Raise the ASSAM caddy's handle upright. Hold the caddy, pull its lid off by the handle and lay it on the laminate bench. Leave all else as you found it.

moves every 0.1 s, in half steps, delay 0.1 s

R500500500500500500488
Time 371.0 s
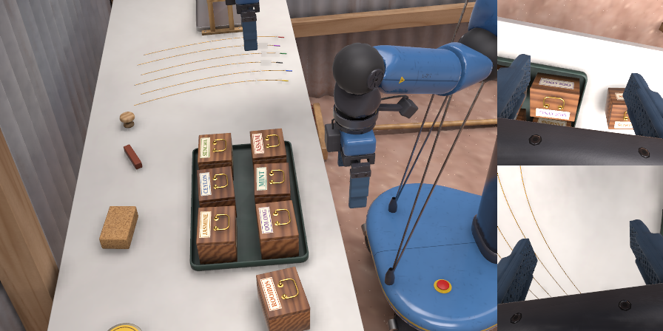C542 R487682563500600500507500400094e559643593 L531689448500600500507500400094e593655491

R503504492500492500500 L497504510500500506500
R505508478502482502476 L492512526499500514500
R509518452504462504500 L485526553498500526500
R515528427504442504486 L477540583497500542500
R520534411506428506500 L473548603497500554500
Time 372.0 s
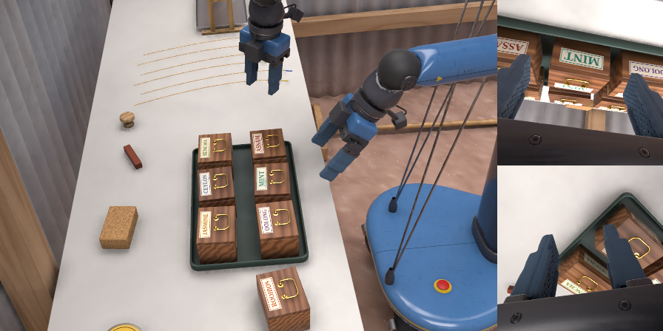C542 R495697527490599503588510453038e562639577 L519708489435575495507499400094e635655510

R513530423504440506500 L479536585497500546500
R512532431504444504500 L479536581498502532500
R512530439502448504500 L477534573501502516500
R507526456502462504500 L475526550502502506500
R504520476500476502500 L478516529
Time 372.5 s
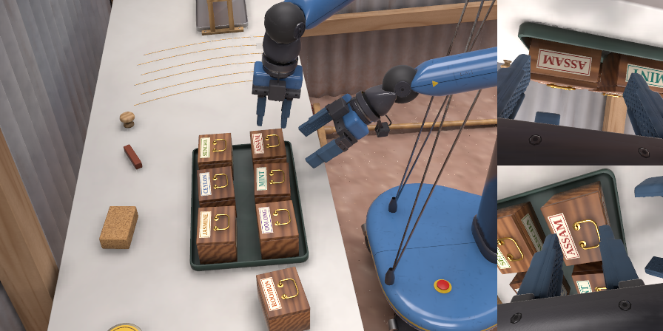C542 R498704510485599500599515499038e561634568 L514716507419558494507500400094e637655502

R501510492500488502500 L487508513
R500502498 L496502506
R502500500
hold
hold
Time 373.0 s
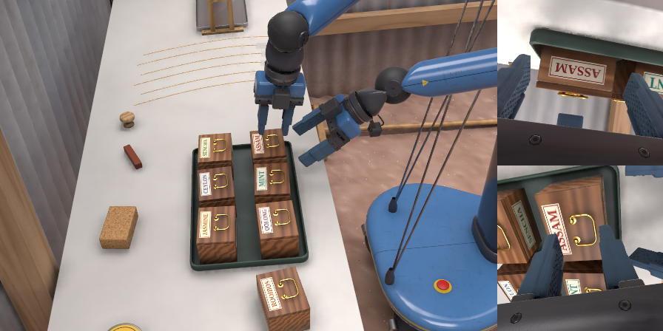C542 R498707508484599499598516507038e561632566 L512718509418557494507500400094e633656501

hold
R498506502 L486504499
R496514502500498498500 L472510500
R496518500 L462512500
R498520500 L460514497
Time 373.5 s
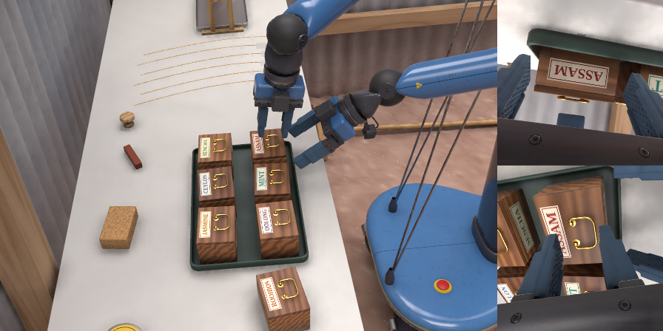C542 R497709508485599499599515507038e560631565 L508719509418557495507500400094e630656502

R498518500 L468510496
R498514500 L480506499500500500460
R498508500 L492502499500500500460
R496502500 L500500500500500500460
hold
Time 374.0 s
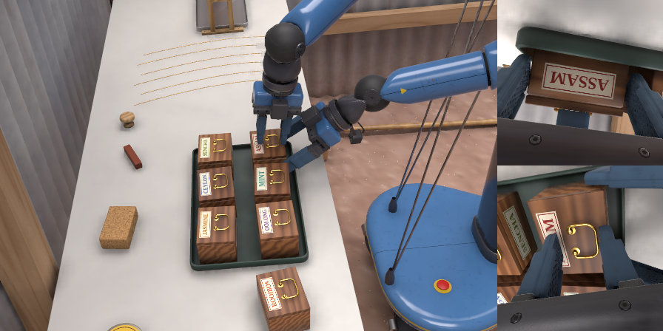C542 R497713508485599499599515507038e558627563 L501722508418558494507500400093e623657503

R498500500
L500498500500500500490
L500498502500500500490
L500498502500500502490
hold
L500498500500500500500
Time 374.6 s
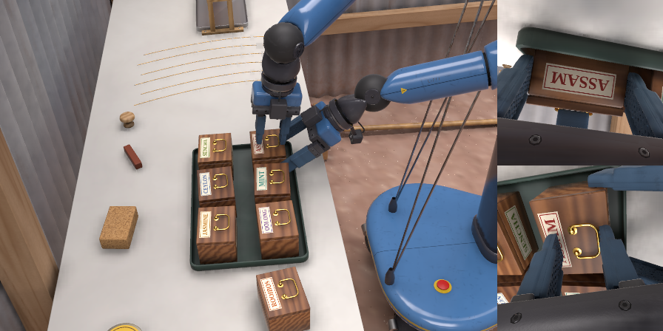C542 R496713508485599499599515507038e557627563 L501722508418557494507500400089e623657503

hold
hold
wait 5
R498498500
R494496500
R494490500 L502498500
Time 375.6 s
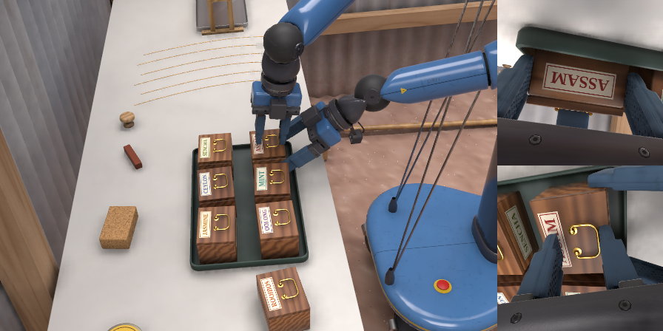C542 R496713508485599499599515507039e557627563 L501722508418557494507500400089e623657503

R496488498
R494486500
R494486500498500502474
R492490499
R490492499
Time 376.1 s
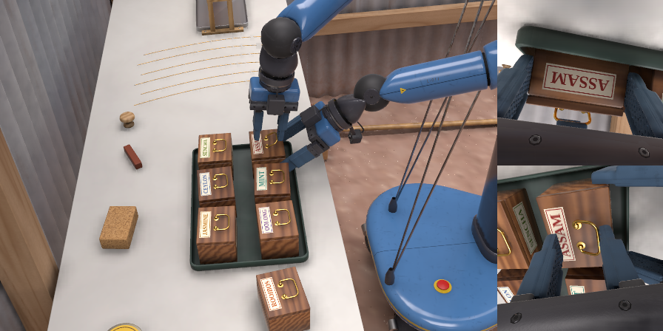C542 R495710508485599499599515507039e557628563 L501722508419558494507500400089e623657503

hold
hold
hold
R500500500500500500487
hold
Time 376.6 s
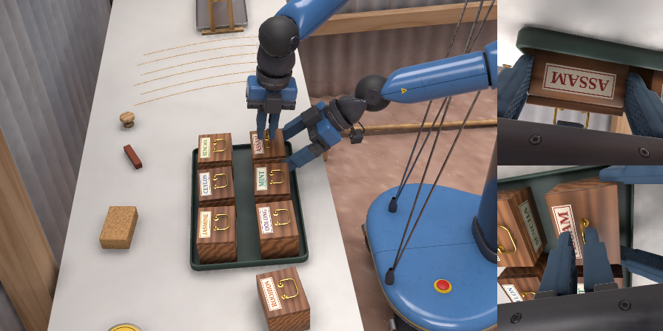C542 R494709508485599499599515507003e557627563 L501721508418558494507500400090e623657503

R498498500
hold
hold
R500492500
R500486500
R500478500
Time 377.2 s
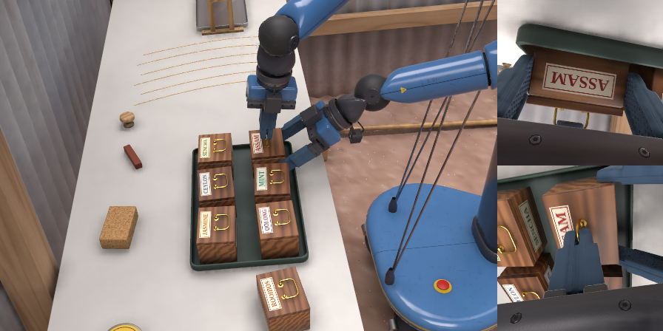C542 R494708508485599498599515507002e557627564 L502721508418557494507500400089e623657503

R500474500
R500476500
R502480500
hold
hold
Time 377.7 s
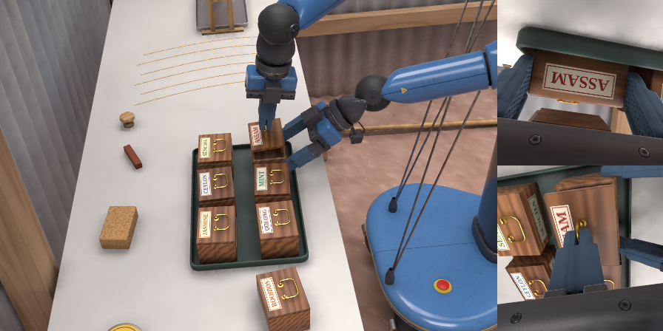C542 R494702508485599498599515507002e558629565 L502721508418557494507500400089e623657503

R500498500
hold
R500498502 L500498502500500500510
R499500514
R500500530 L500498500
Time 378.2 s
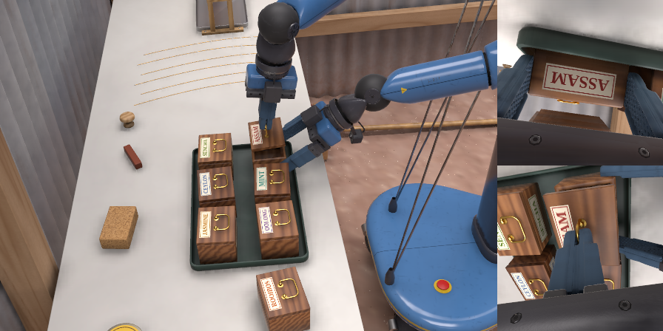C542 R494702509485599499599515507002e558630566 L501721509418557494507500400089e623657503

R501498554
R501498576
R500500592500500494500
R502508596503500488500
R503528584503500486500
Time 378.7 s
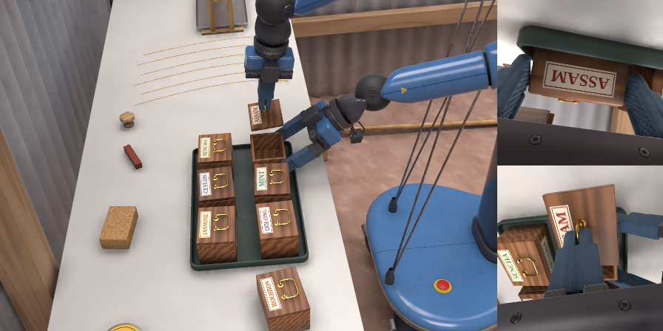C542 R494702527487599498599513507002e563640577 L502721509418557494507500400094e623657503

R504548566501500486500
R504560538501500488500
R503560514501500490500
R502554502502500494500
R502546500500500496522
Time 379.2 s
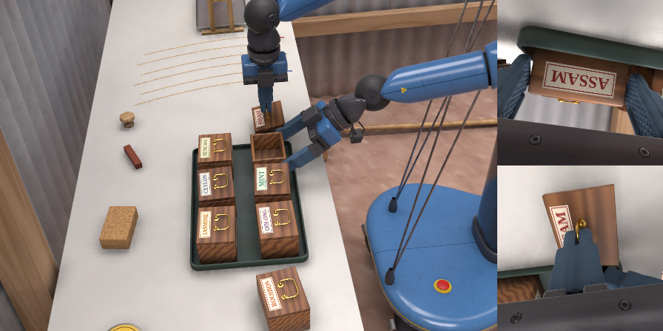C542 R495717539499600500600501507002e561642583 L501721508418557494507500400094e623657503

R500528500
R500512500
hold
hold
hold
hold
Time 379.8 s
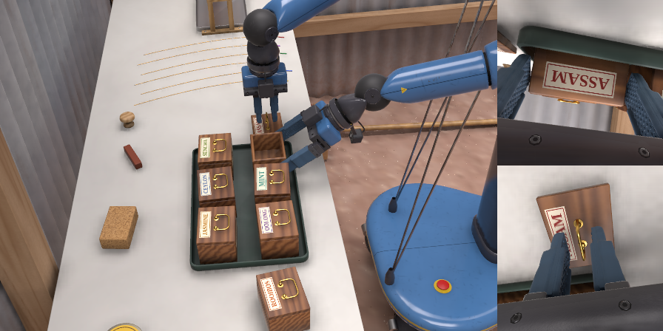C542 R495722539500600499600500507024e558639582 L502721508418557494507500400094e623657503

hold
hold
R500480502 L518488501
R500458500 L536474502
R502434500 L558460504
R502420500 L570450504
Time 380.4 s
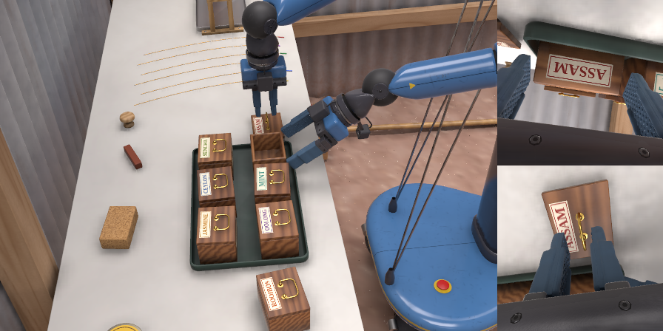C542 R495716539500600499600500507024e560640582 L507718509418557494507500400094e627657503

R502428500 L564456504
R502450500 L544470503
R500476500 L520484501
L504496500
hold
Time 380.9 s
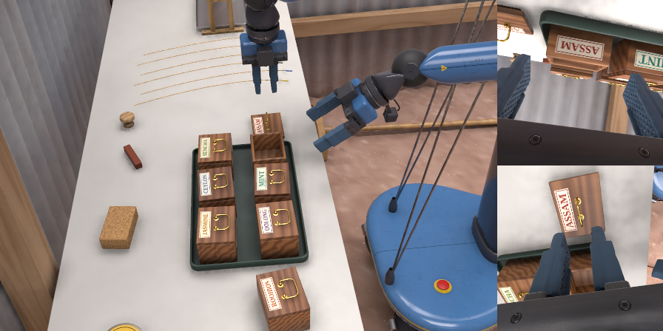C542 R495702539500600499600500507024e562642584 L519709510418557494507500400094e642653499

hold
hold
hold
R502498500
R502498500 L502500500
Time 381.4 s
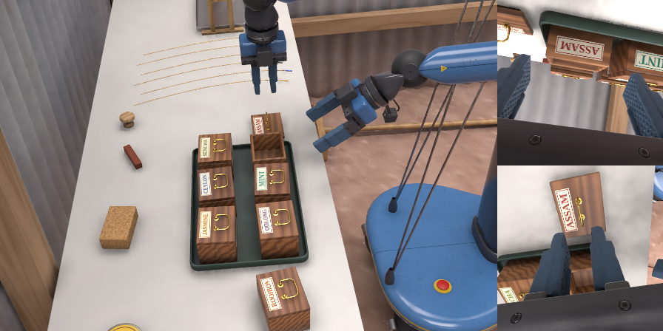C542 R495702539500600499600500507024e561642584 L519709510418557494507500400094e642653499

hold
hold
hold
hold
hold
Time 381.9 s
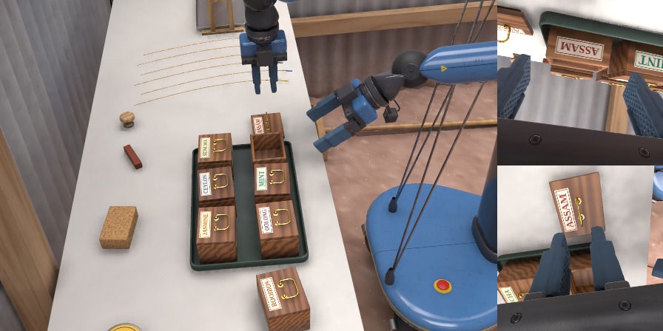C542 R495702539500600499600500507024e562642584 L519709510418557494507500400094e642653499

hold
hold
hold
hold
hold
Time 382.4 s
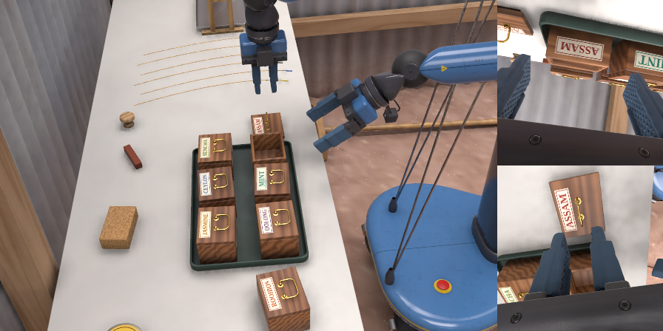C542 R495702539500600499600500507024e562642584 L519709510418557494507500400094e642653499

done
